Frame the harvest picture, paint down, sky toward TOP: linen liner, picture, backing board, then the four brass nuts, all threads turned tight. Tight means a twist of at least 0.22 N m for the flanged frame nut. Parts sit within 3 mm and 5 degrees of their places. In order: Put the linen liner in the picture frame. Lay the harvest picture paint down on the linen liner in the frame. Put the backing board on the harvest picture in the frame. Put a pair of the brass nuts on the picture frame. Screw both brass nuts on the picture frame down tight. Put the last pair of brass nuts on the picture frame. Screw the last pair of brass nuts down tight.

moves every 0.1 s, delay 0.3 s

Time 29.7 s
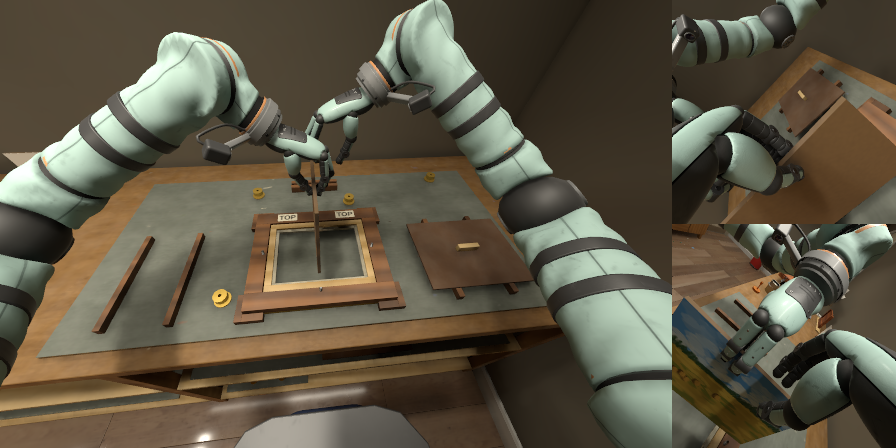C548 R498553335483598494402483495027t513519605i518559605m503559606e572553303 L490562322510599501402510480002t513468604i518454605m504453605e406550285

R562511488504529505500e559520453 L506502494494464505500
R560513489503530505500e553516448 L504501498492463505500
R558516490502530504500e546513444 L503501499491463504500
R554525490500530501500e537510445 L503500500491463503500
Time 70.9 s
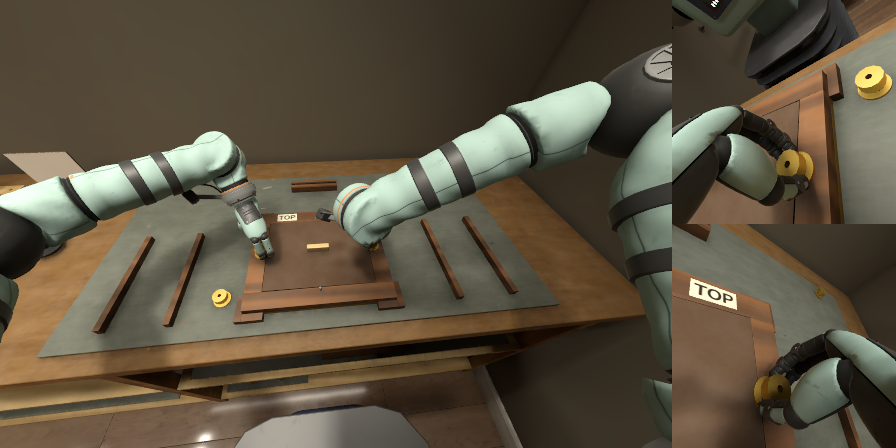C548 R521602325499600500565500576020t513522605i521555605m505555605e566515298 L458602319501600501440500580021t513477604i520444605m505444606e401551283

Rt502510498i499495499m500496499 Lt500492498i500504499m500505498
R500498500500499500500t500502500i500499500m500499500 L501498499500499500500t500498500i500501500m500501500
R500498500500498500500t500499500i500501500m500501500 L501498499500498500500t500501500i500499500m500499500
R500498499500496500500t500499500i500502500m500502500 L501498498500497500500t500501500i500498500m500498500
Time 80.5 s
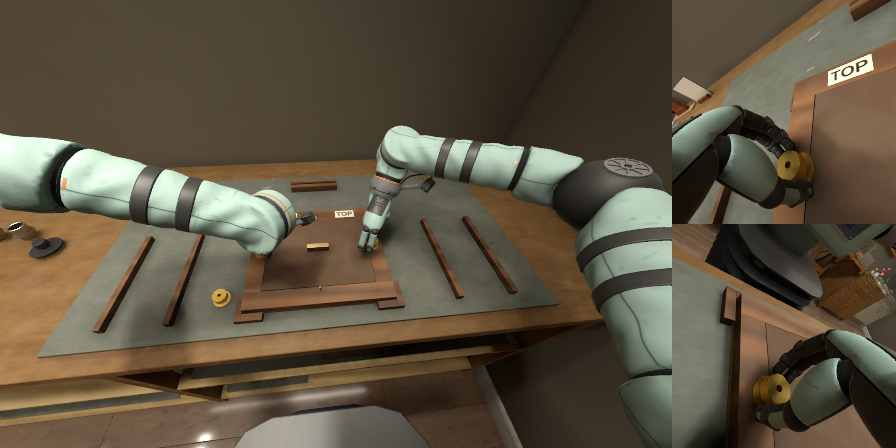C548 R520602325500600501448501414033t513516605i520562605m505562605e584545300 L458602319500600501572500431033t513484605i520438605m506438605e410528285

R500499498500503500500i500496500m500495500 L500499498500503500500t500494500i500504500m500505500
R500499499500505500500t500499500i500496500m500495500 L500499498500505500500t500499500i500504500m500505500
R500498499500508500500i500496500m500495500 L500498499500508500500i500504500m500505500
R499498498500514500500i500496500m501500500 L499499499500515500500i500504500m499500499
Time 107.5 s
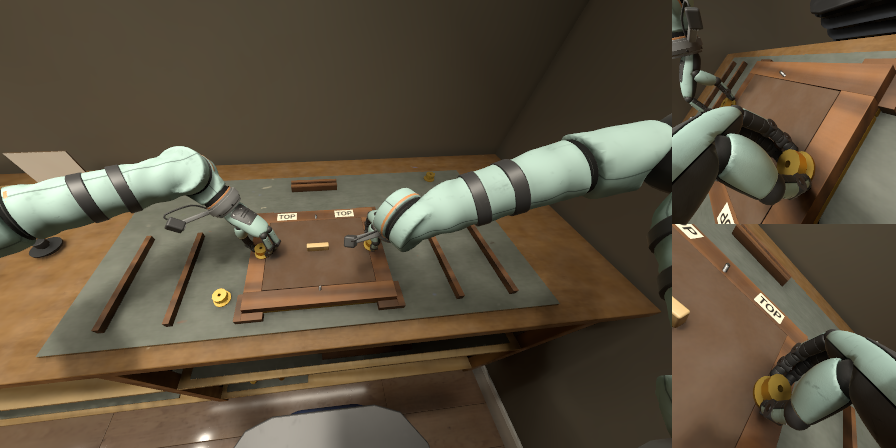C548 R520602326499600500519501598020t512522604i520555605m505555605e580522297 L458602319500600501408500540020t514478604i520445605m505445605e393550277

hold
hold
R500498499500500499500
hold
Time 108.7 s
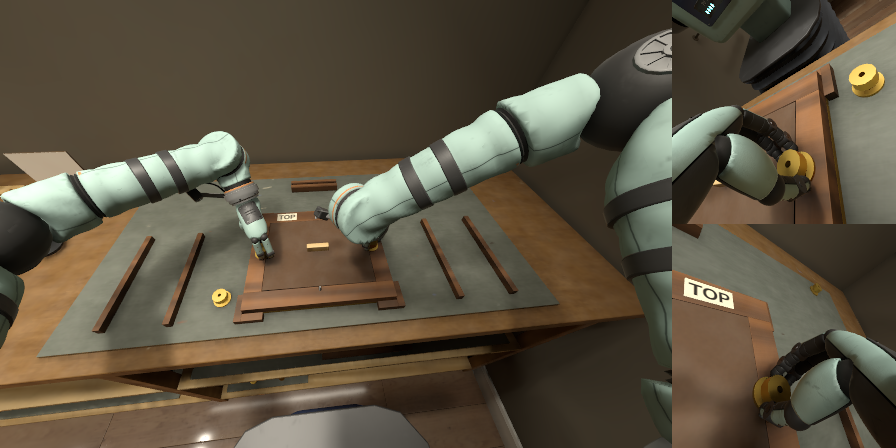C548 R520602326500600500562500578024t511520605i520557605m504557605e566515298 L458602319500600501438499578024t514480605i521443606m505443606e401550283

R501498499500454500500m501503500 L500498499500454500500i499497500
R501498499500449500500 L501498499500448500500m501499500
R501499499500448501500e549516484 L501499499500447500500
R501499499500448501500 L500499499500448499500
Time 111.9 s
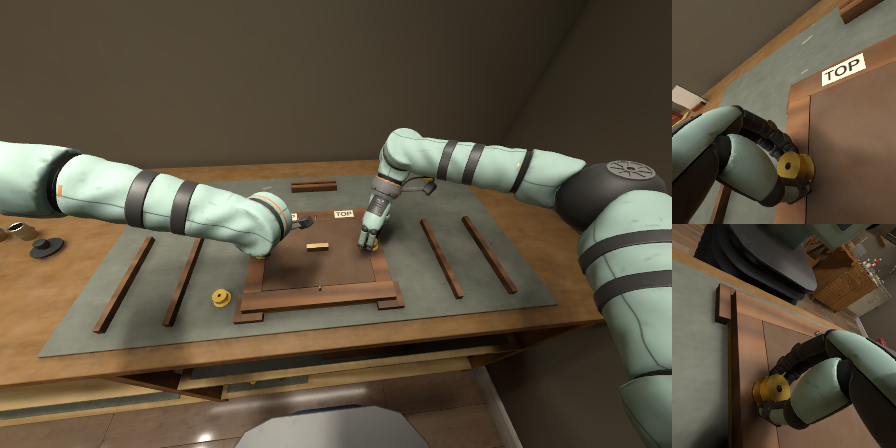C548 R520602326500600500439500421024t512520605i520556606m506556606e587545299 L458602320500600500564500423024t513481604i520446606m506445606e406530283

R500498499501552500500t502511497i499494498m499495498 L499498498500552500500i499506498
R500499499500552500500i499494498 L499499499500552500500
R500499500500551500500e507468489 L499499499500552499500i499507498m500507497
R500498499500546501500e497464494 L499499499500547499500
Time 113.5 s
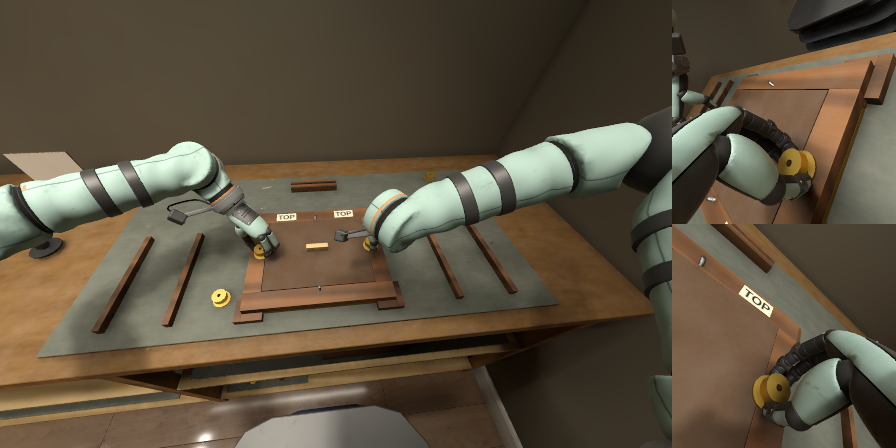C548 R520603325498600500533501594020t509522604i521555605m505554605e577523298 L458602319500600501416499554021t514479604i520444606m505447605e396549279

Rt510512497i498495499 Lt499489497m500503499
L499499498500501501500
hold
hold
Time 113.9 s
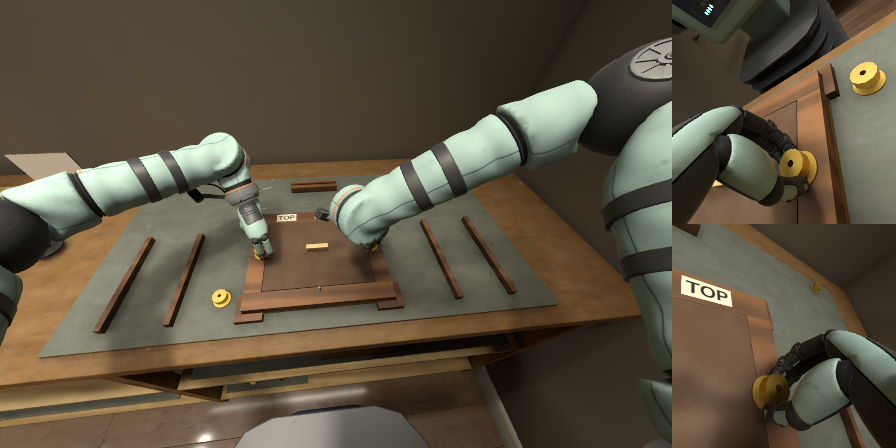C548 R520603326499600500565500576020t508522604i521555605m505554605e565516299 L458602319501600501441500581021t512479605i520444606m505446605e402549284

R498498500500499499500t506506499i499496499m500499499 L499499499500498501500t500494499i500504499m500502499
R498498500500498499500t500501500i500499500m500499500 L500499499500497501500t500499500i500501500m500501500
R498498500500497500500t500499500i500501500m500501500 L499499499500496500500t500501500i500499500m500499500
R498498500499495500500t500498500i500502500m500502500 L499499499500495500500t500501500i500498500m500498500
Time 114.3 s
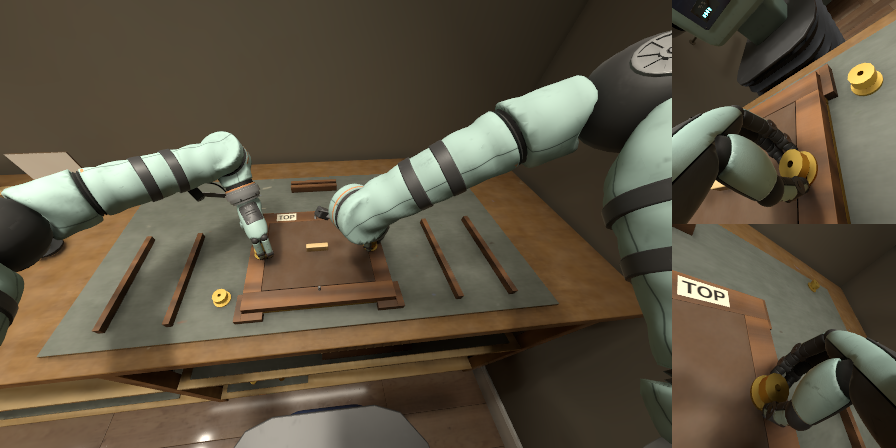C548 R521603326499600500565500576020t509522604i520556605m505554605e565515299 L458602319500600501441500581021t512479604i520445606m505446605e402549284

R499498499499492500500t501498500i500503500m500503500 L499499499500492500500t500502500i500498500m500497500
R500498499500485500500t501498500i500503500m500503500 L500499499500486500500t500503500i500497500m500497500
R500499499500467500500t503496500i500504500m500507500 L500498499500474500500t500505500i500495500m500493500
R500499499500451500500t504497500 L500498499500463500500t500502500
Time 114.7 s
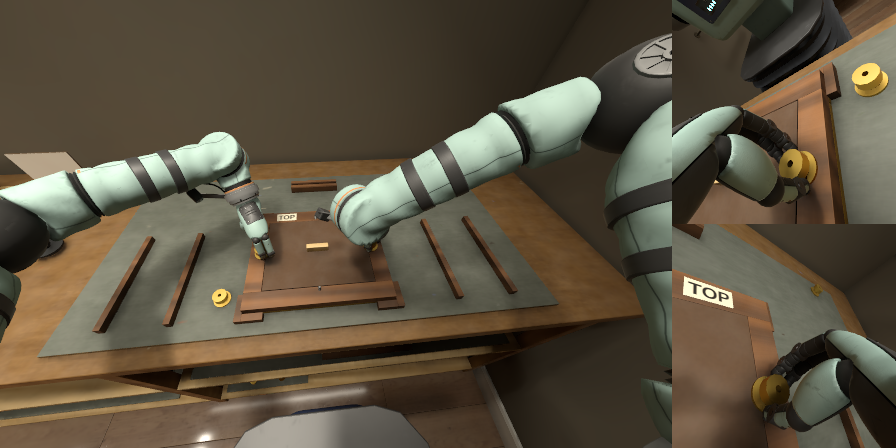C548 R520602326499600500560500580024t507520604i520557605m505556605e567516298 L459602319500600500436500577025t512481605i520443606m505445605e401549283

R501499498500443500500m500504500e556520486 L500498499500458500500m500496500e473495479
R501499498500441500500 L500498499501457500500t501500500
R501498499500442500500t502500500 L500499499501458500500
R501499499500443500500e525498483 L500499499500461499500t501500500e490497490
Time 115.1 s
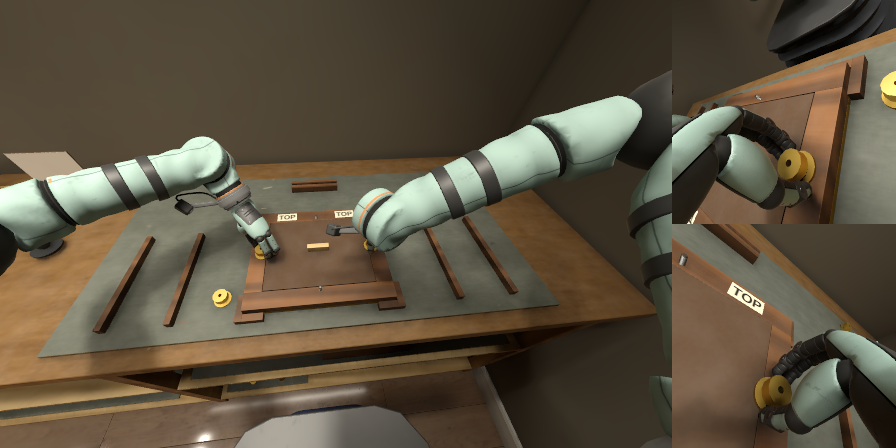C548 R520603326500600499509501600032t510517604i520561605m505562605e587522295 L459602319499600500409499542034t512484605i520438606m505438605e391548275

R500499500500452501500 L500498500500475498500e492490491
R499498501500462502500 L499498499
R500497501500467501500e501502500 L499498499500498500500
R500498501501466500500e511532502
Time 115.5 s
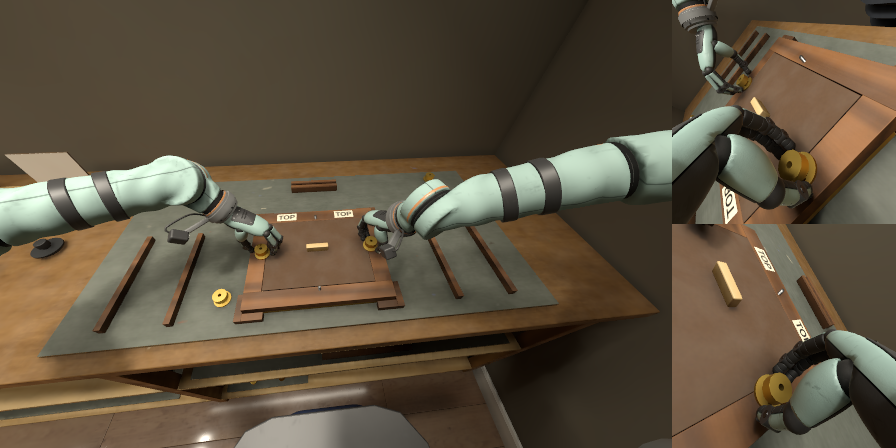C548 R520603325502600499431502572033t513516604i520562605m505562605e598522288 L458603320499600500401499485034t513484605i520437606m505438605e383544269

R500499500501457500500
R501499498500453501500
R499497497500468502500
hold
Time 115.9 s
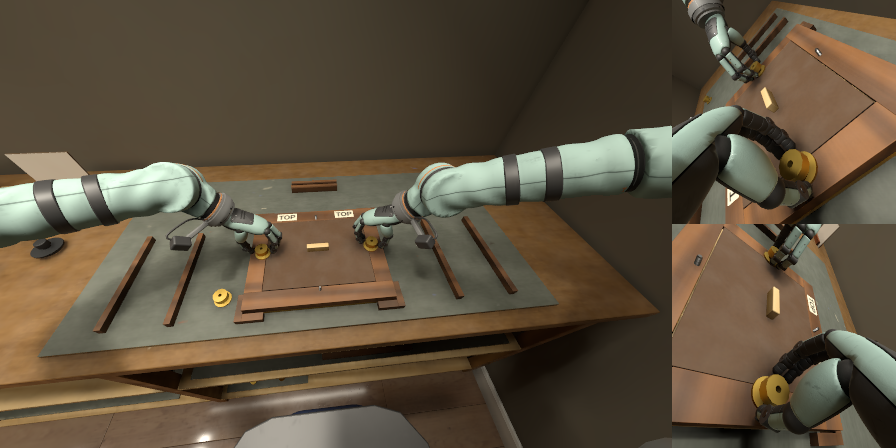C548 R520602326501600500406501535033t513516604i520562605m505562605e600526288 L458602320500600500402500480034t513484605i520437606m505438605e384543268

R499498498500498500500
hold
hold
Rt500502500i500497500m501498500 L500500499t500497500i500505500m500503500
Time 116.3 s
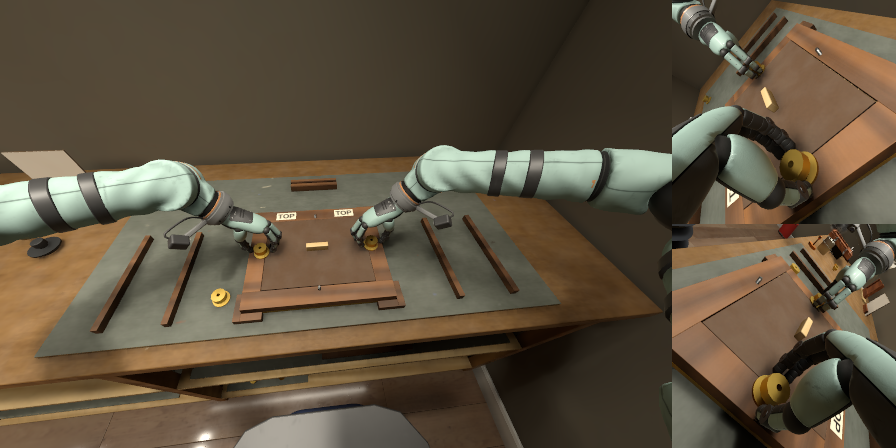C549 R520602325500600500401500489033t513516604i520562605m505562605e600536290 L458602319500600500402500480034t513484605i520437606m505438605e383542268

R500500499t500505500i500495500m501495500 Lt500495500i500507500m500505500
Lt500495500m500505500
Rt500504500i500495500m500495500 L500499499t500495500i500507500m500505500
Rt500499500i500495500m500495500 Lt499500500i500503500m500505500
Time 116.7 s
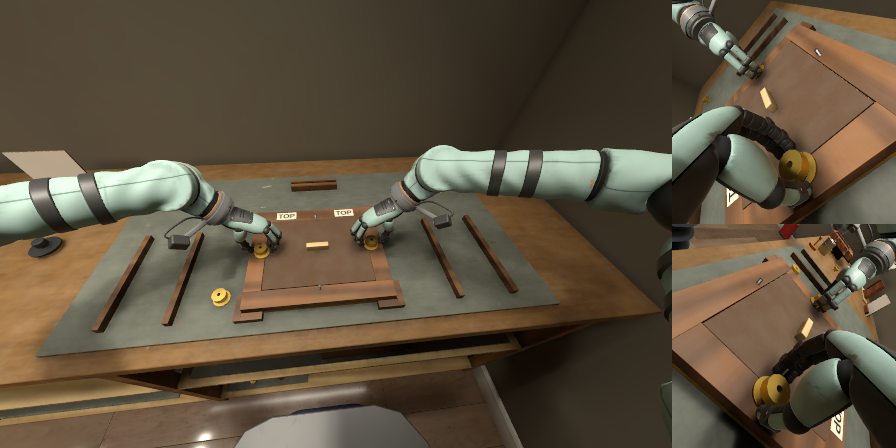C549 R520602326500600500401500489031t513517604i520561605m505562605e600537291 L458602319500600500402500480031t513483605i520439606m505439605e383542268

Ri500497500m500495500 Lt500501500i500502499m500505500
Rt500505499i500497499m500498499 Lm500503500
Rt501518496i499492498m499493497 Lt501486497i499510498m500505498
Rt503529490i498486495m499488494 Lt502474492i498515496m499511495
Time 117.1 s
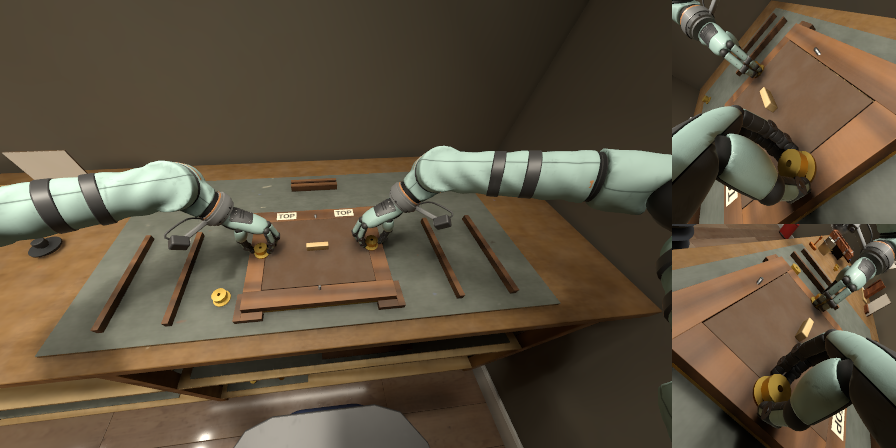C549 R520602325500600500401500489024t513519604i520556606m506556606e600537291 L458602319500600500402500480024t513481605i520444606m505445606e383542268

Rt503531488i498484494m499486493 Lt504467486i497520493m499515492
Ri498482493m499484493
R499498499500503500500t505530488 L500498498500503500500t503475491i497517494m500510495
R500498499500517500500t504524492i497486496m500488496 L500498498500517500500t503478493i497516495m500509497
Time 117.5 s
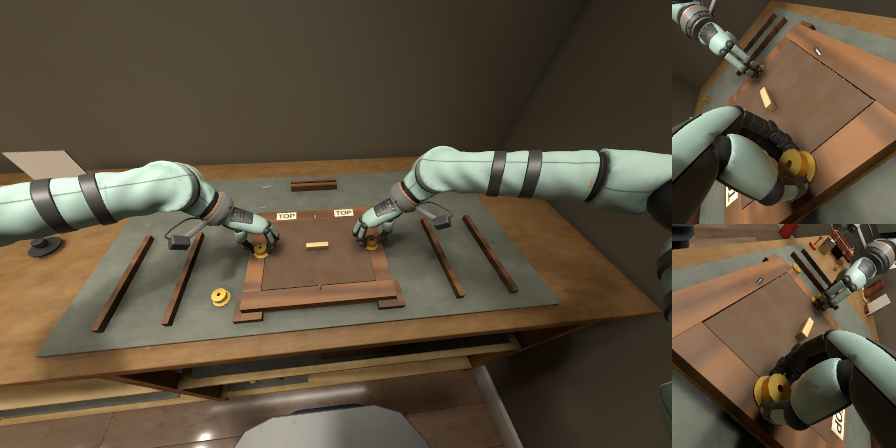C549 R520602325500600500401500489020t512522604i520555605m505555605e600537291 L458602319500600500402500480019t512478604i521445606m505447605e383542268

R500498498500531499500t504523492i496487496m500491497 L501498498500531500500t503475491i496518494m500510496
R500499498500536499500t505526490i496485495m500490496 L501498497500537500500t502471488i496520492m500511495
R501499499501536500500t507528489m499487494 L500499498501537500500t500468486i496521491m500512494
R501499499500536500500 L500499498500536500500e524505519
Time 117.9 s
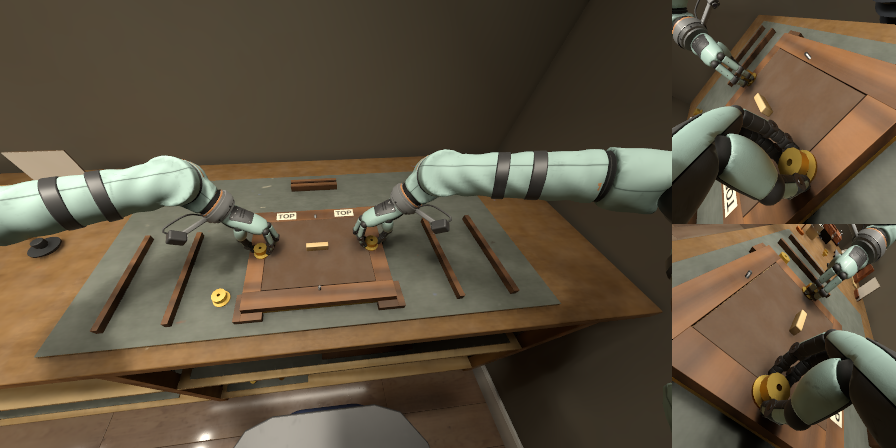C549 R520602325501600500400501507019t510522604i522554605m505554605e601535289 L458602319500600500400500497019t515478605i521445606m505448605e384544269

R500499499500535500500t510530488i496484494m499485493 L500498498500535500500t496469487
R500498499501525501500t511529488 L500498498500525500500t493470487i498522491m501511495
R501498500501512501500t513530488 L499498497500512501500t489471487i499523491
R501498500 Lt486471487m501508496
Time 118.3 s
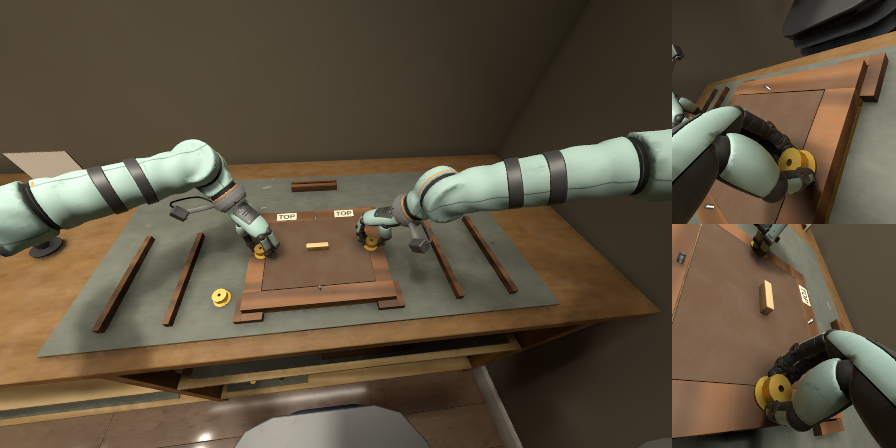C548 R520603325501600499421501562018t507523604i522553605m505555605e599524288 L458603320501600500416500554017t523476604i518444606m504450604e395549279

hold
Rt513526490i496486494m500486494 Lt490472488i497518493
R500498500500499499500t506513497i498493498m501493498 L500499500501499500500t496488497i497507498m500506498
R500498500500497500500t500499500i500501500m501500500 L500499500501497500500t502500500i499499500m500501500
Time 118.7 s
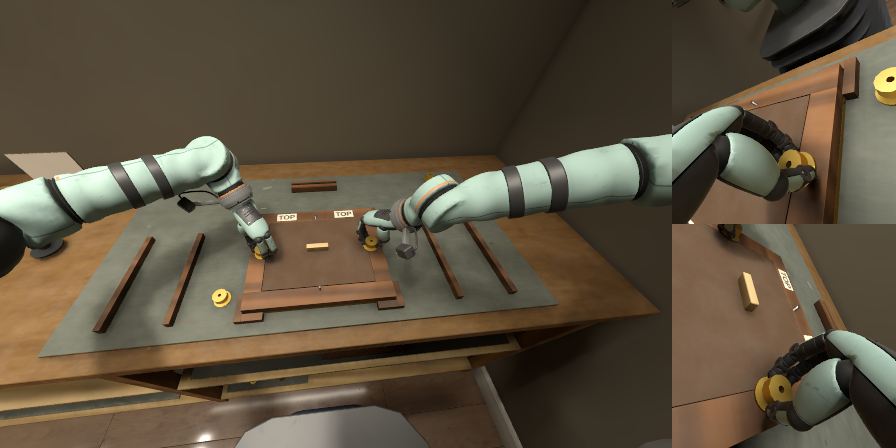C548 R520603326499600500428500569018t506524604i522553605m504555605e600525288 L458603319500600500422500562016t522476604i522447606m505447605e397549281

R501498500500495500500m500501500 L500499501500495501500t502501500i499498500m500500499
R501499500500493500500t500499500i500502500m499502500 L500499500500492501500t501501500i499498500m500499500
R500499499500488499500t501499500i500502500m499502500e495493501 L500499500500488500500t500502500i499498500m500499500
R500499499500483499500t500497500i500503500m499504500 L500499499500483500500t500504500i499497500m500497500
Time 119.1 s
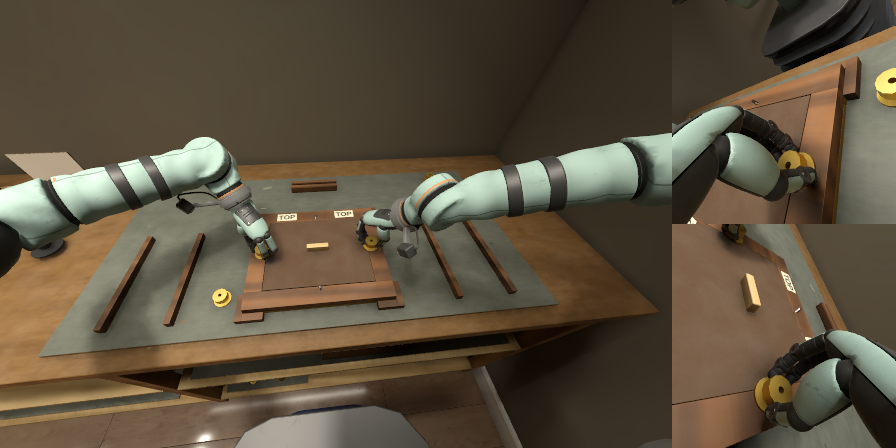C548 R520603326500600500425500566020t506522604i522554605m505556606e599525288 L458603320500600501420500560019t523477604i521445606m504447605e396550280

R500499500500477500500t504492500i500509500m501508500e503510501 L499498499500476500500t494509500i500491499m501491500
R499498499500470500500t505493500i499508499m501505499e509528503 L499498499500470500500t491507500m501491500
R500498498500466500500t505496501i498505500 L500498499501467500500t491504500i500495499
R500498498500474501500m501501500 L500498499501475499500i500499500m500498500
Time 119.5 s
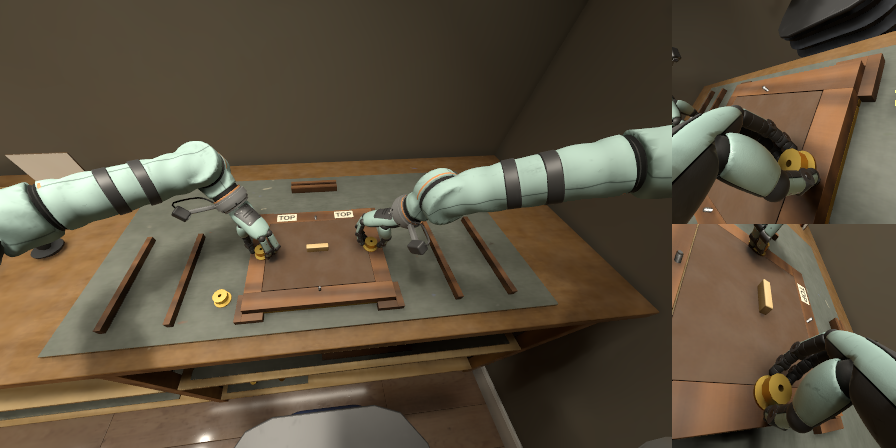C548 R520603326501600500413501549026t506520604i522557605m503559606e598523288 L458603320499600500409499541025t524480604i520442606m504444605e393549278

R500499498500488501500t502501500 L500499498500489499500t497500500i500501500
hold
hold
R500499499500497500500i500499500m500499500 L500498499500497500500t499499500
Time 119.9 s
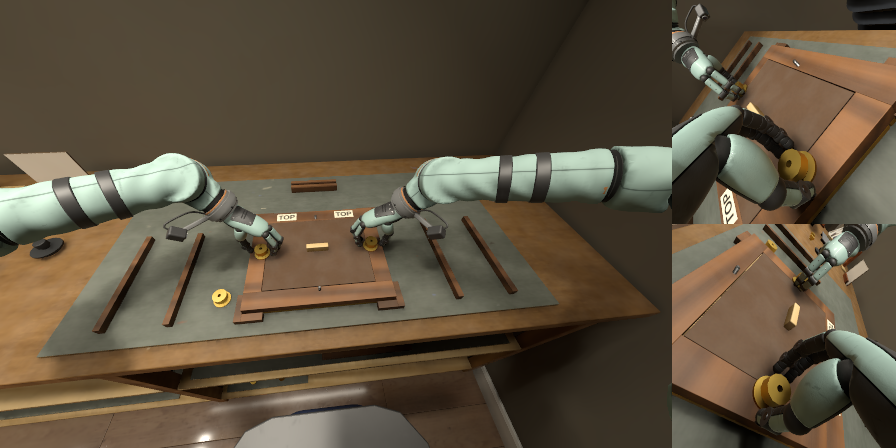C548 R520603326500600500401500510037t511514605i520564605m505564605e601533289 L458603320500600500400500501037t514486604i520436605m505436605e385546271

R500498498500481500500t501505500i500494500m500495500 L500498499500481500500t499495500i500505500m500504500e495490494
R500498498501467500500 L499499500500467500500
R499498498500475501500i500494500m500495500 L499498499500475500500t500495500m500504500
R499499499500490500500t500504500i500494500m500495500 Lt500496500i500505500m500504500
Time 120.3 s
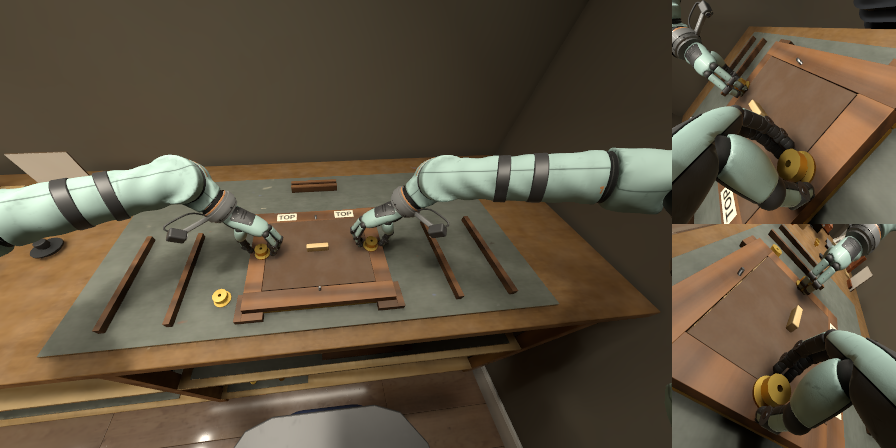C548 R520603326501600500400501498034t512516604i520562606m505563605e601536290 L458603320499600500401499489035t513485604i520437605m505437605e384544269

Rt500499500i500494500m500495500 Lt500496500i500505500m500504500
Ri500494500m500495500 Lt500501500m500504500
Ri500499500m500495500 Li500499500m500504500
Rt500508499i499496499m500497499 Lm500504500
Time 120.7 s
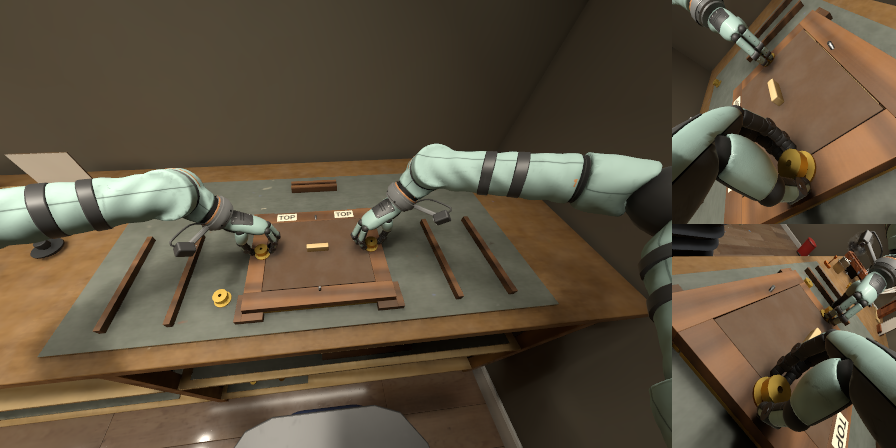C548 R520603326500600500403500475024t513519604i520555606m505556605e598540293 L458603320500600500405500467025t513480605i520443605m505443605e383541267

Rt501520494i498490496m500493496 Lt501487497i499506498m500504498
Rt503531489i497484494m499488493 Lt502477493i499512497m500509496
Rt502527490i498485494m499488494 L500499499t502473491i498514496m500511495
R500498499500503500500t502527490i498484494 L500499499501502500500t502478493i499511497m500509496
R500498499500514500500m500488495 L501499499500515500500i498512497
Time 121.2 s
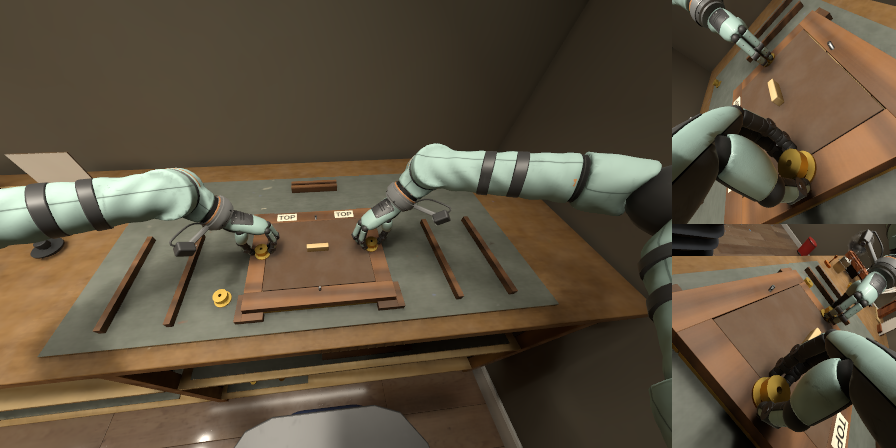C548 R520603326500600500403500475021t513521604i520554606m505554605e598540293 L458603320500600500405500468022t513479604i520444605m505445605e383541267

R500498499500525500500t502530488i496483494m501487494 L501498499500529500500
R500498499500531500500 L501499498500536500500
R501498499501532500500t504524492i496487495m500490496 L502499497500537500500t501476491i498515495m500509496
R501498500501531500500t508524491e496473496 L501498497500536500500t499474489i499517494m500510496e521508520
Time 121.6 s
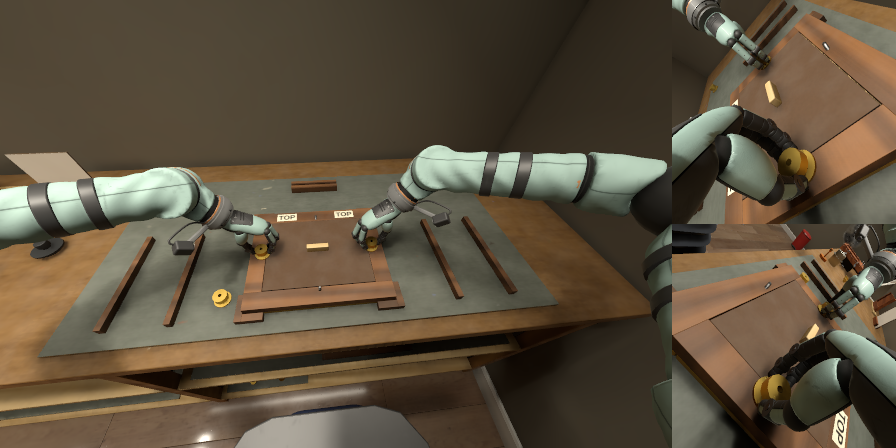C548 R520603326501600500401500490019t512522604i522553605m504553604e601537291 L458603320499600500402499482020t514477604i520444605m505446604e384544269

R501498501500529500500t511527490i497485494m498486494 L500499497500534500500t497471487i499519493
R501498501500518500500t513530488i497484494m499485493 L500499498500522500500m500510496
Rt513529488i497482493m500487494 Lt493472488
R500498498501502500500t513529488m500489495 Lt490472488m500508496
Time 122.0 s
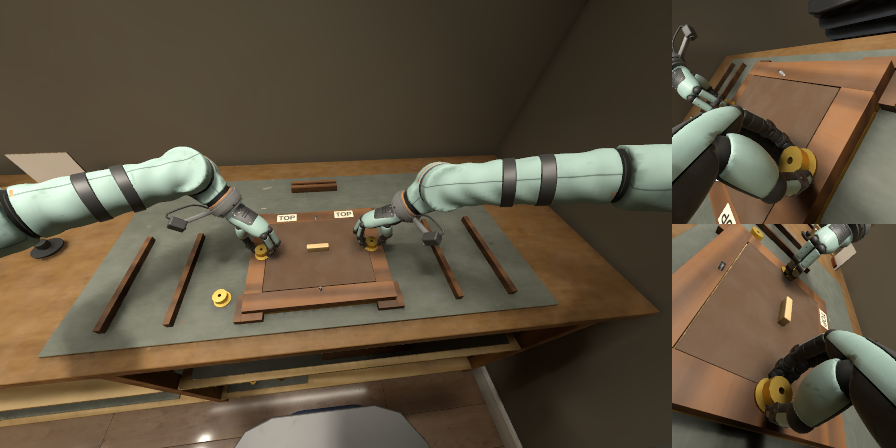C548 R520603326500600500406500535018t505522603i520553605m505555605e600526288 L458603320500600501406500535018t520476604i520443606m505448604e392548277

Rt514529488
hold
Rt511522493i497486495m499492497 Lt495478492i498514496m500505498
R500498498500498500500t504508499i499495499m500497499 L499498498500499500500t496492498i499505499m500502499
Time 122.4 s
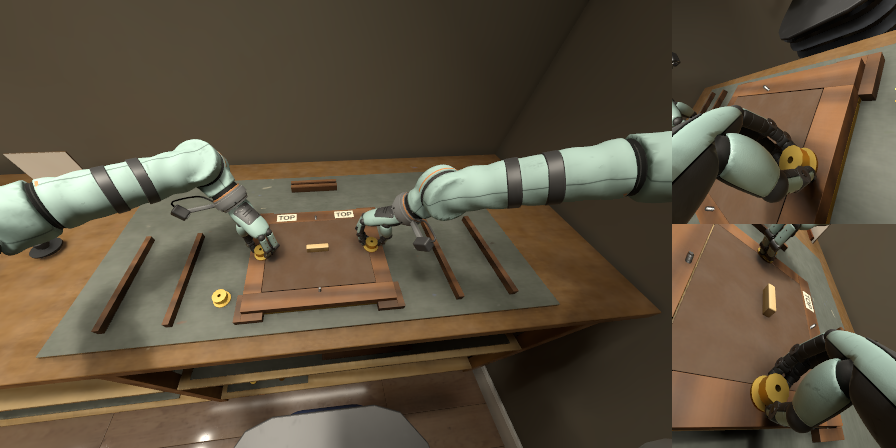C548 R520603326500600500411500545017t507523603i521553606m505552604e600525287 L458603320500600500411500546017t522476604i521443605m505449603e393549277

R500498498500496500500t500499500i500501500m500501500 L499498498500497500500t500501500i500499500m500499500
R500498498500494499500t500499500m501501500 L500499498500494500500i500499500m500499500
R500498498500491499500t500498500i499502500m500502500 L500499498500491501500t499502500i500498500m500498500
R499498498500486500500t500498500i499502500m500502500 L499498498500487501500t499502500i500498500m500497500
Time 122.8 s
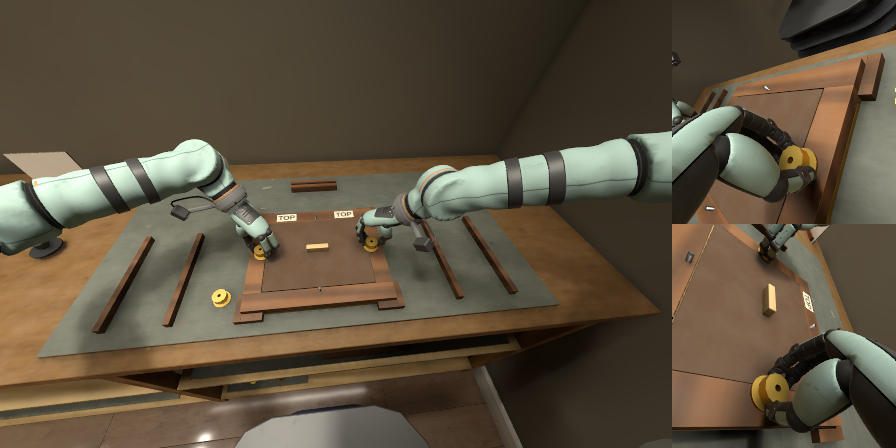C548 R520603326500600500410500543018t507522604i522554606m505552604e600525287 L458603320500600500410500544018t522476604i520442606m504449604e392548277

R500499498500483500500t501495500i500506500m500506500 L499498498500482500500t498506500i500495499m501493500
R500499499500483500500t504492500i499509499m500510500 L500499498500477499500t494507501i500495500m501489501
R499499499500486501500t505495500i499507499m500510500 L500499499500476500500t493505500i500497499m501490501
R500499499500492501500i499503499m500505500 L499498499501484500500t493503500i500499500m501495501e494493494
